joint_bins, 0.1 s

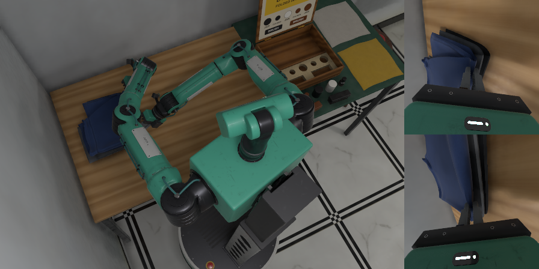R joints 70 18 -107 92 -123 20 104, 551 132 55, 19 73 -66, -16 -64 -75, 8. L joints 77 -4 -113 43 68 -88 -139, 733 81 56, 14 56 -81, -20 -79 -58, 7. Torso joints 691. Base. Camera -145 383 1559, 30 -28 -91, -63 -78 3

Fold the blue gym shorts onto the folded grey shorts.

128 128 128 128 128 129 128 79 128 128 129 126 129 128 126 23 128 128 128 128
